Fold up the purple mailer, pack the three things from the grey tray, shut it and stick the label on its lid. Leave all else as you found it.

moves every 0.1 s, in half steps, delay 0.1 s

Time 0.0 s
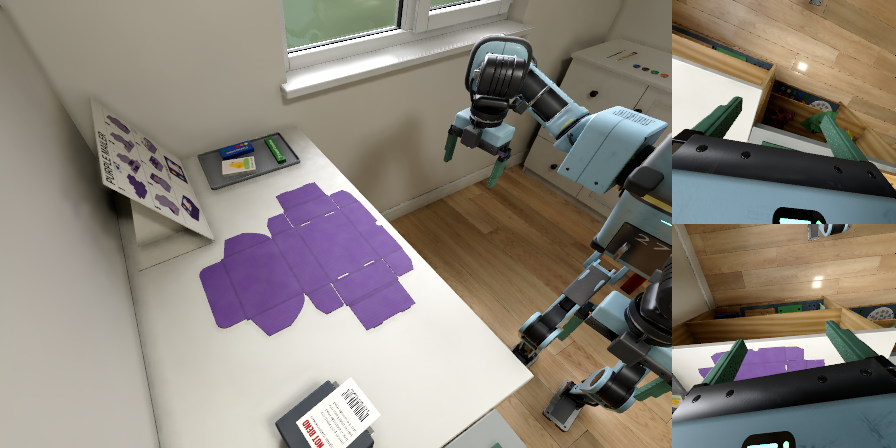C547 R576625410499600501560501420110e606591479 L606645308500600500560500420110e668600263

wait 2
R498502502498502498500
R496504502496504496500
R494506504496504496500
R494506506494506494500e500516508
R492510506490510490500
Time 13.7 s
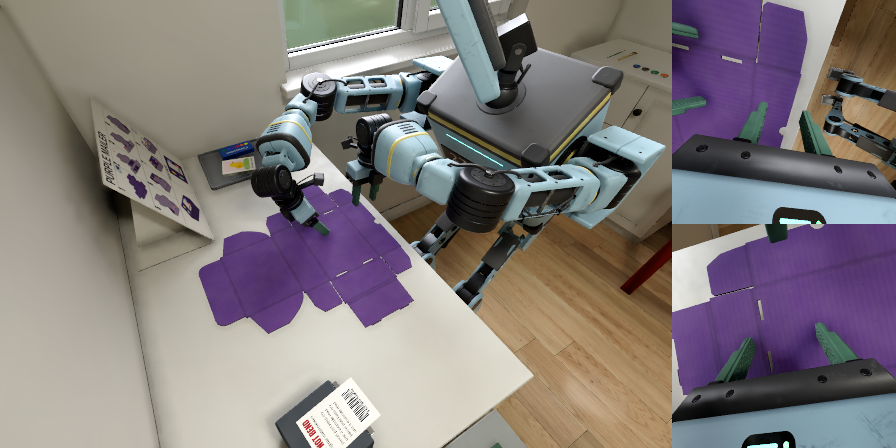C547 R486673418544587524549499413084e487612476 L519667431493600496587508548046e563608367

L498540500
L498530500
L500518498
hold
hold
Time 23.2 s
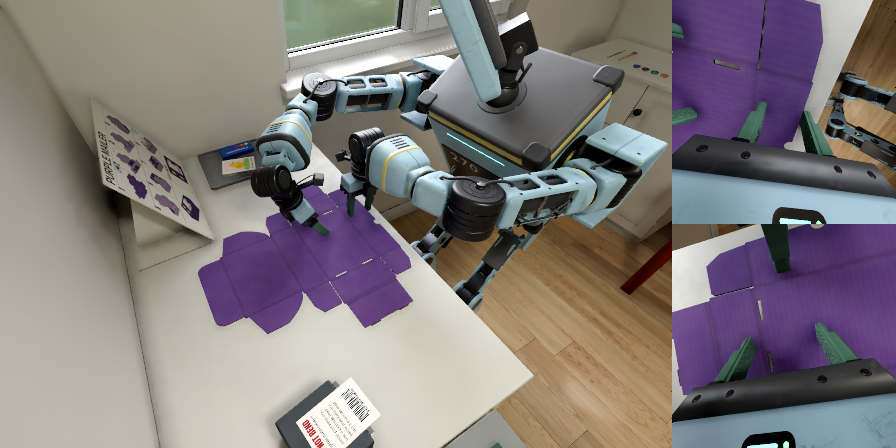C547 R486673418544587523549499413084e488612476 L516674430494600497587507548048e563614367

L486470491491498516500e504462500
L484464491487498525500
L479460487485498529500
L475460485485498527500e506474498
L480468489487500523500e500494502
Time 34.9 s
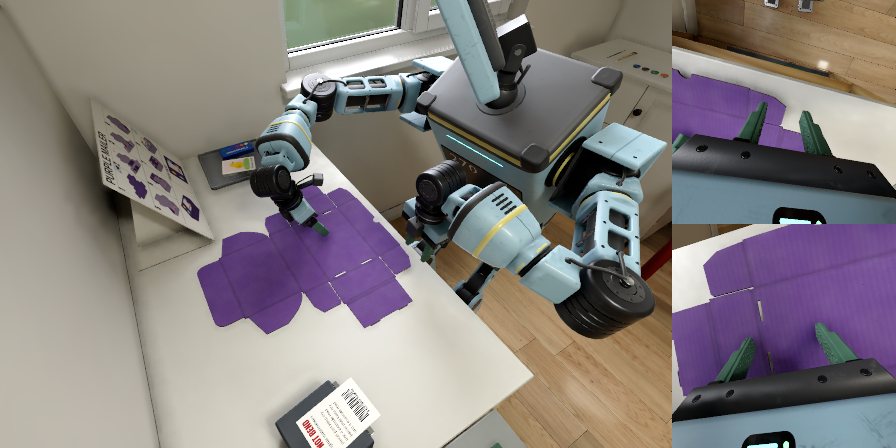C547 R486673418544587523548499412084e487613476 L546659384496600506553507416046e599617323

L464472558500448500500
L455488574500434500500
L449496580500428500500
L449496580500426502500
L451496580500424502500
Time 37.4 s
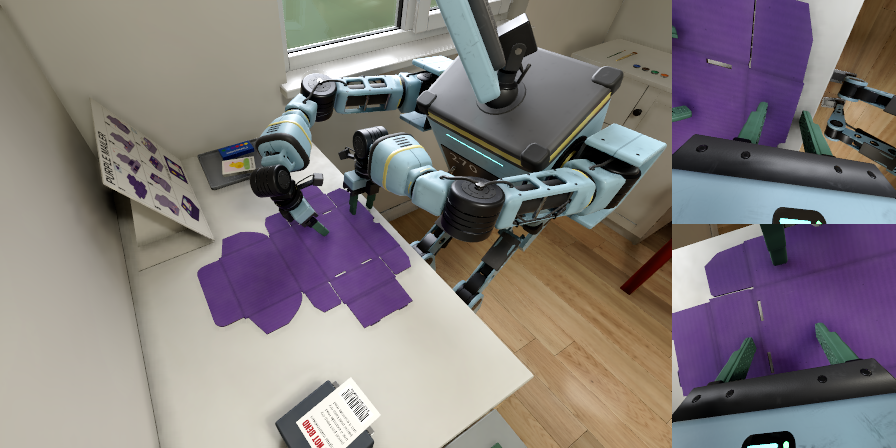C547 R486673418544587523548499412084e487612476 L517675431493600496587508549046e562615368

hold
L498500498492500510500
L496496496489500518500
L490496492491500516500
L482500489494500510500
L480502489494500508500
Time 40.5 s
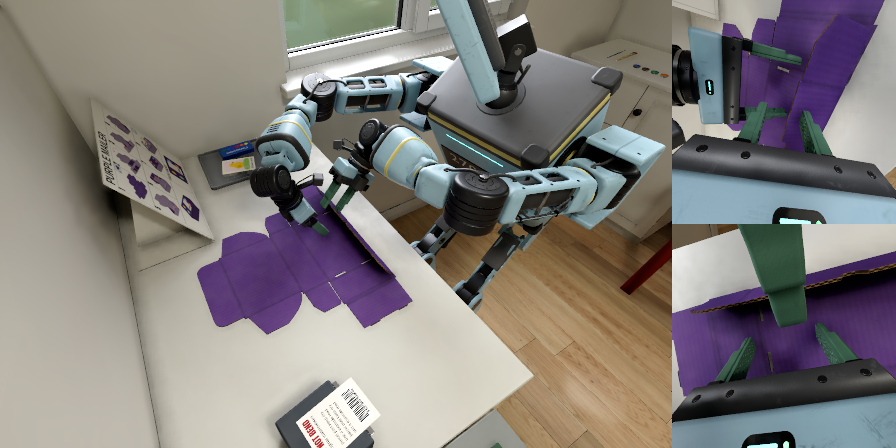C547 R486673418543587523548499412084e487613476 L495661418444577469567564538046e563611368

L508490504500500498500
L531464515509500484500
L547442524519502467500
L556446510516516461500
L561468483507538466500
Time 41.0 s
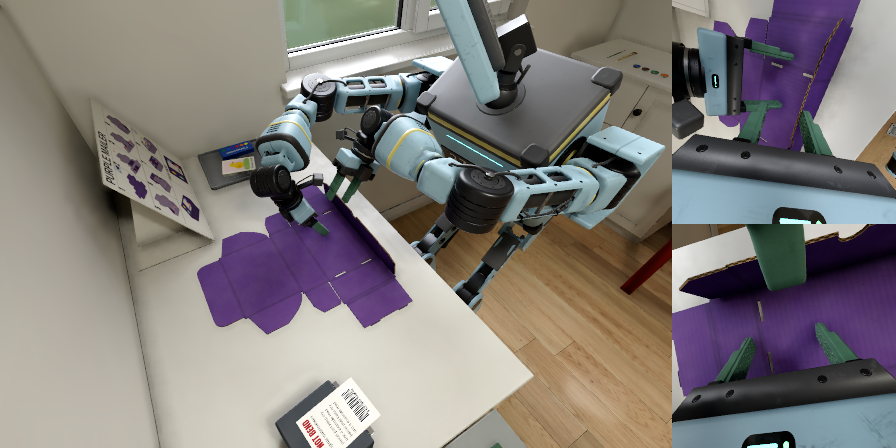C547 R486673418544587523548499412084e487613476 L503653421457588478578548539046e564607365

L564488459499556472500
L566500449497566478500
L568504443495570478500
L570504441495570478500
L570504441495572480500
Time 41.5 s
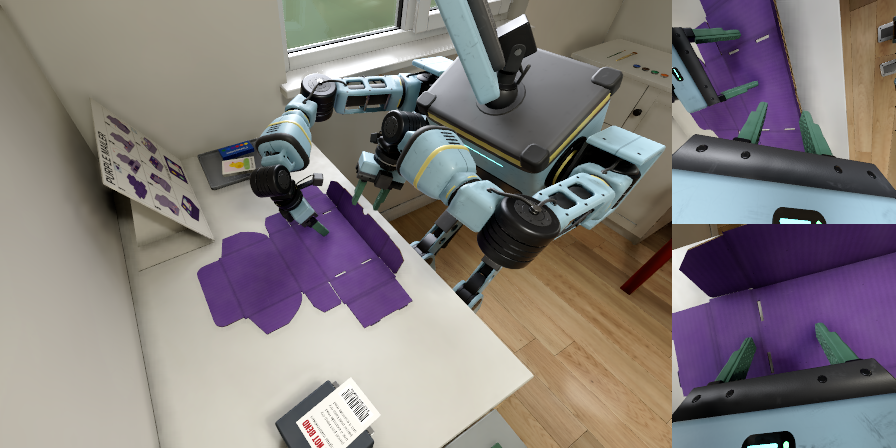C547 R486673418544587523548499412084e487613476 L519651410468595495595532492046e573608348

L572504441495572480500
L572504439493572478500
L572504439493572478500
L570508439495570480500
L568514439495566480500
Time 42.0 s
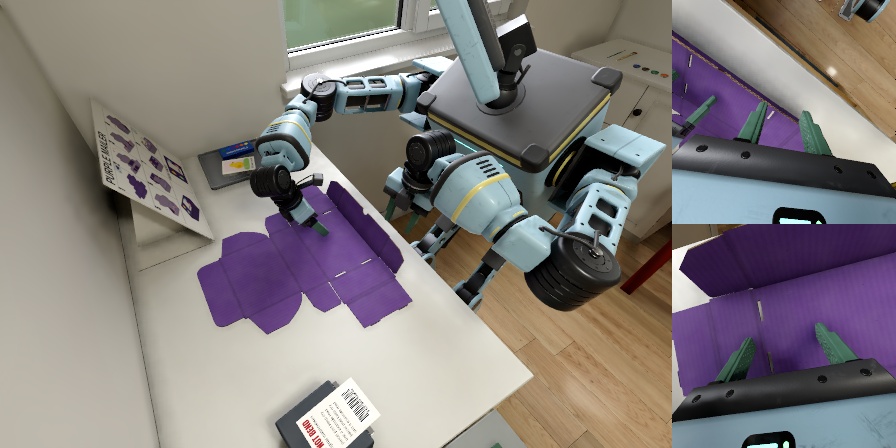C547 R486673418544587523548499412084e487613476 L540653392487599506569513429046e592614328

L550534448495550484500
L526560463498528490500
L511566478500512496500
L502548488
L500526494
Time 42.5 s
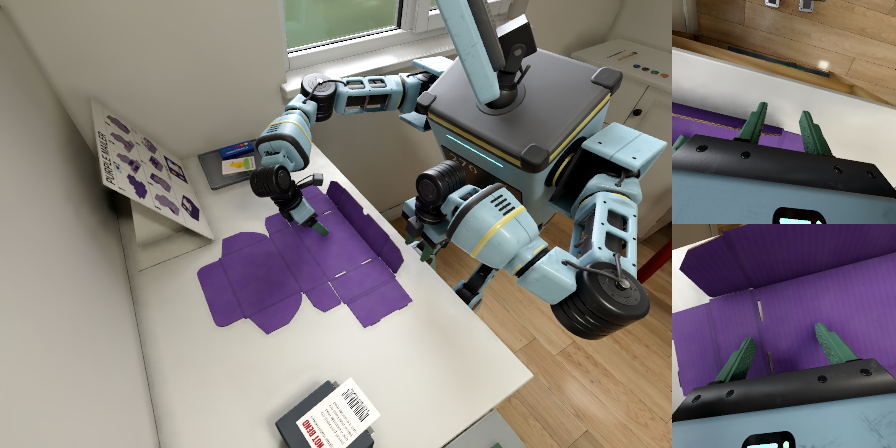C547 R486673418544587523548499412084e487613476 L547664383496600506549508413046e600621322

hold
hold
L496500498
L485500487500500498500
L473500475
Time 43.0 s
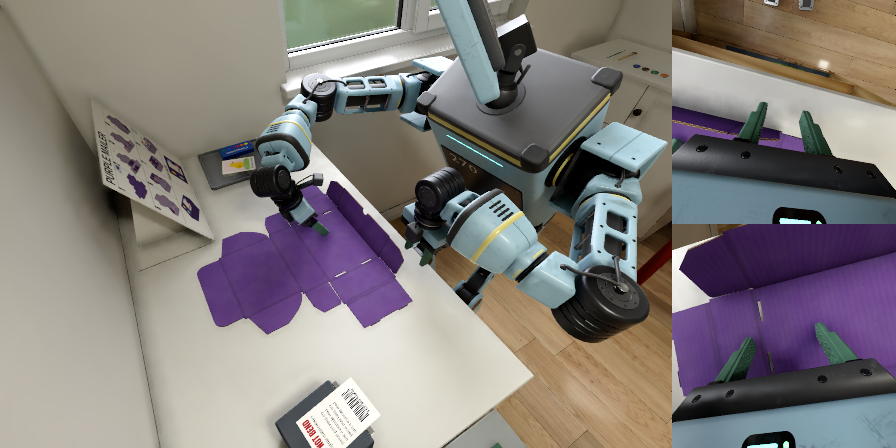C547 R486673418544587523548499412084e487613476 L546666382496600506550507413046e600623322

L458498464498500498500
L448496456e492490504
L440496458e482488511
L435498467
L431502487
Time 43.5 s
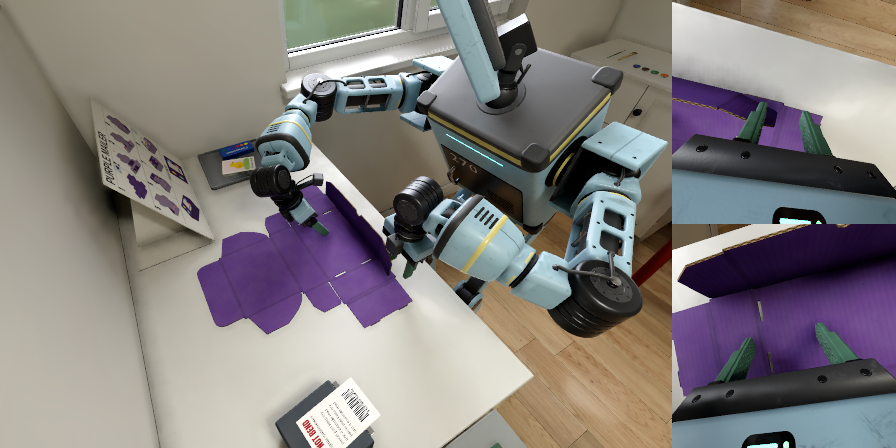C547 R486673418544587523548499412084e487612476 L532665372497600506549506413046e596621324

L430502507
L437508529
L446516544
L460522556
L475522563
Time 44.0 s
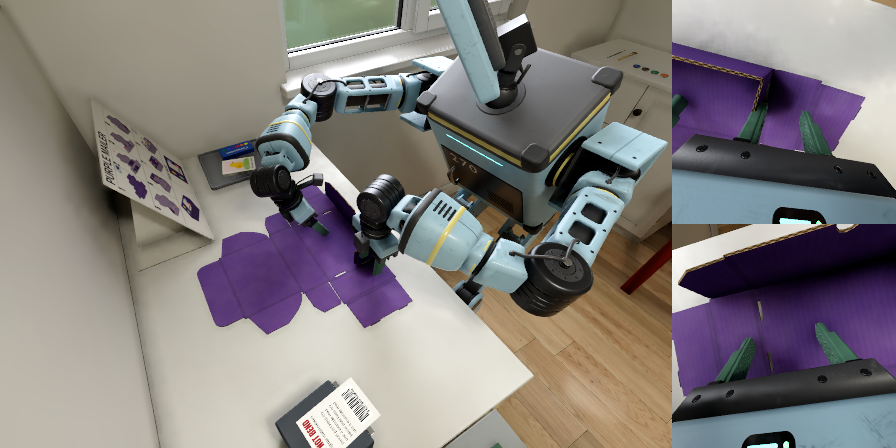C547 R486673418544587523548499412084e487612476 L517667380497600506550506413046e583622335

L493524564
L509530562
L518524541
L519508521
L512502509
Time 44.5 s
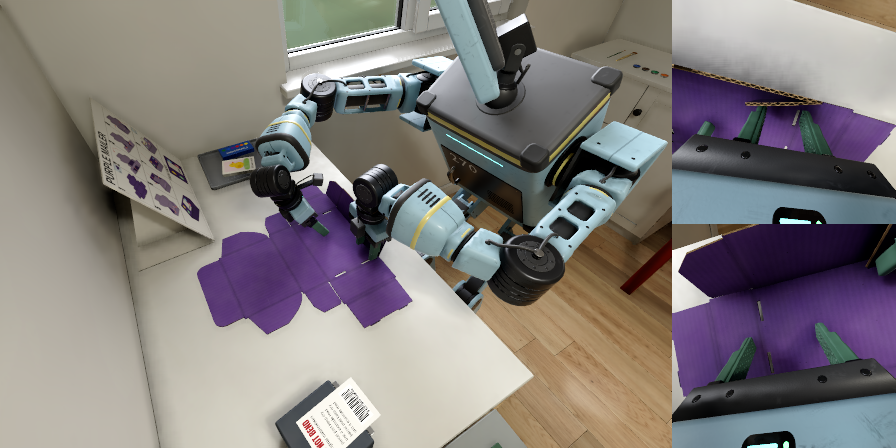C547 R486673418544587523548499412084e487612476 L518671392497600505550506413046e579624339

L502500502
L486496489
L471488477
L463470468
L462450464
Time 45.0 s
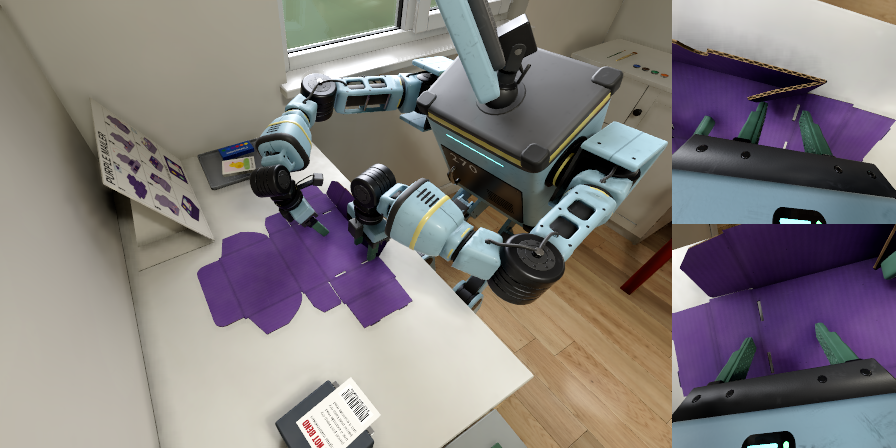C547 R486673418544587523548499412084e487612476 L515668389497600506550506413046e578622340

L470426461
L478416457
L471432439
L459460422502500500500
L448488412
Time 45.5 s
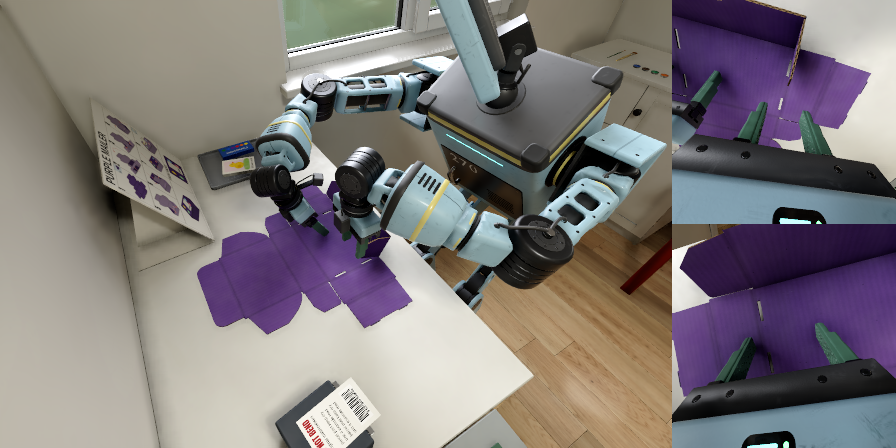C547 R486673418544587523548499412084e487612476 L507651376497600506549507413046e578614341

L448510412500500502500
L455532426500500502500
L466554441
L481576469
L492590488
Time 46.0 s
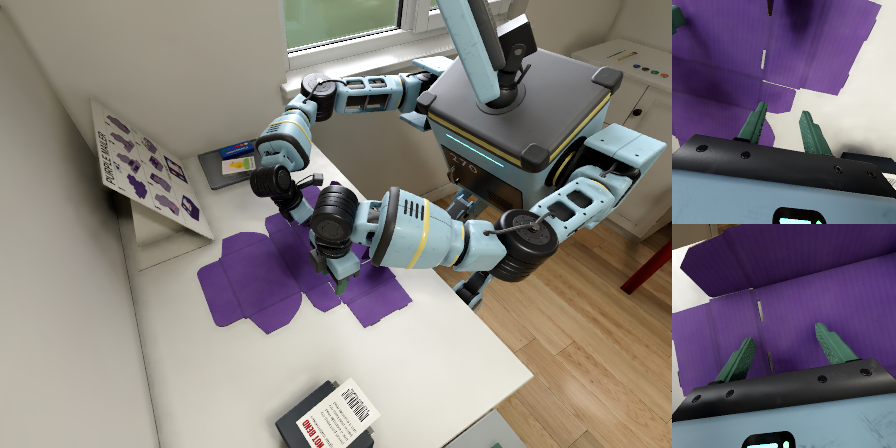C547 R486673418544587523548499412084e487612476 L496658357497600508550508414046e574615345

L498580498
L500558500
L500538500
L498528500
L498514500
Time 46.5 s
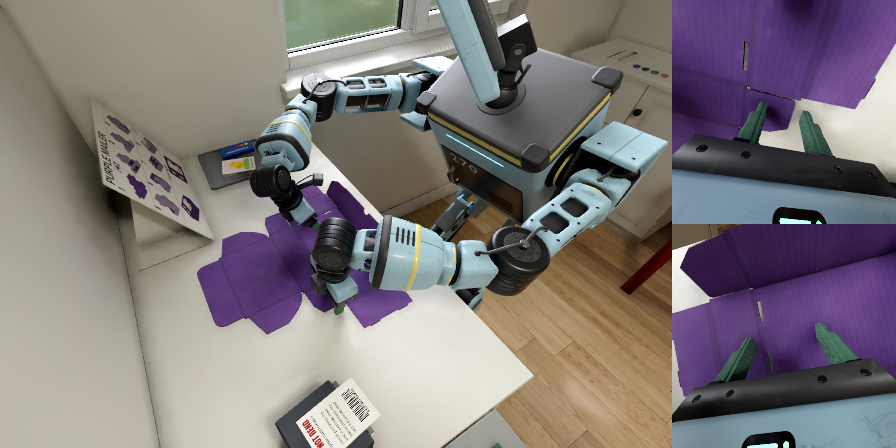C547 R486673418544587523548499412084e487612476 L496674357496600507550508414046e575624344

hold
hold
L488506510
L481506517
L479504521
L485504519502502502500
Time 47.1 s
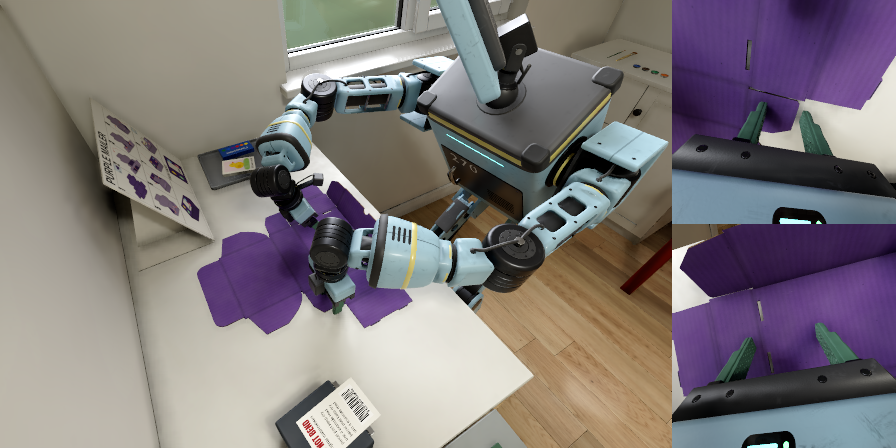C547 R486673418543587523548499412084e487612476 L494675358497600506550507414046e572624348

hold
hold
L492494510
L491482512508502504500
L491470514516502509500
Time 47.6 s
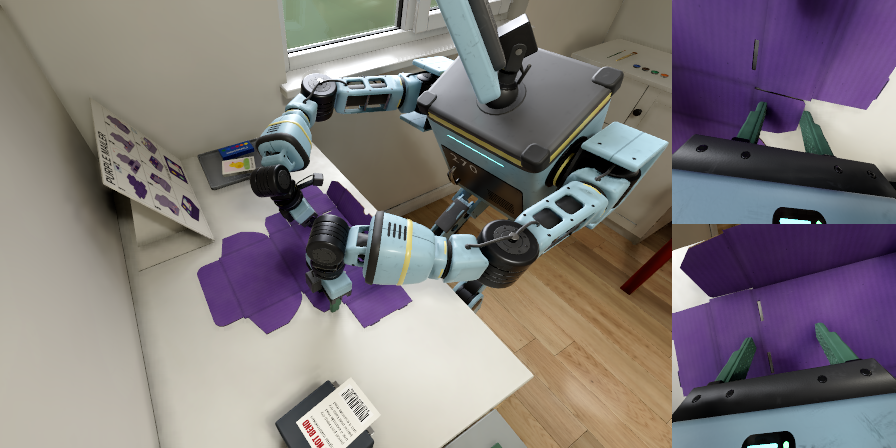C547 R486673418544587523548499412083e487613476 L494675359497600506550507413047e572624348

L491466516523500515500
L491464518527500517500
L487466523529502515500
L483472529524502511500
L481478535518500509500
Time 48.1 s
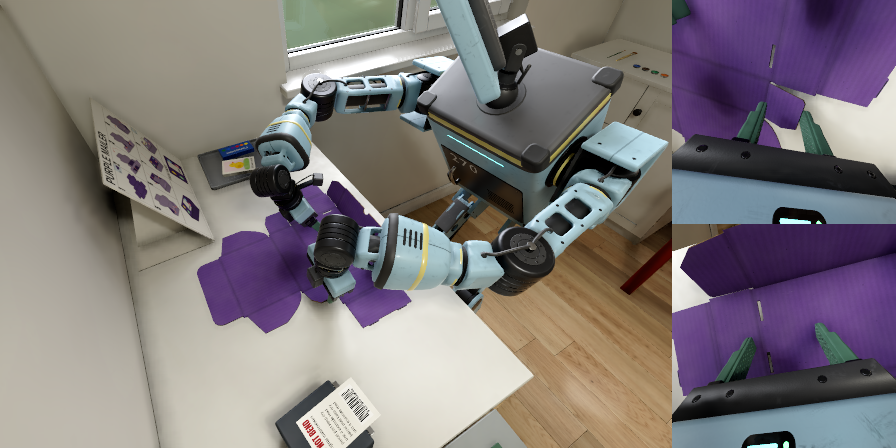C547 R486673418544587523548499412083e487613476 L492665361487596523548526416048e576623343

L476484545512500508500
L470492553510502506500
L465502566510502506500
L461516570512502506500
L463538566
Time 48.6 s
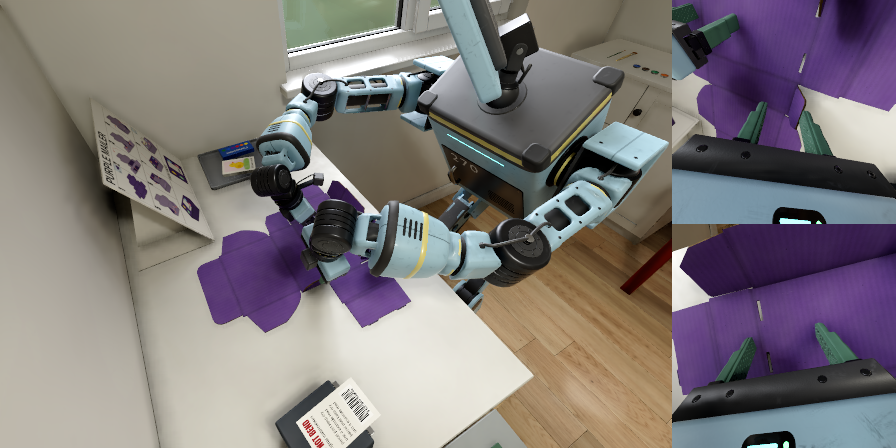C547 R486673418543587523548499412083e487613476 L487656371481593532545537419045e571620349

L468558553508500502500
L476560537
L481540529
L489538516
L494536508
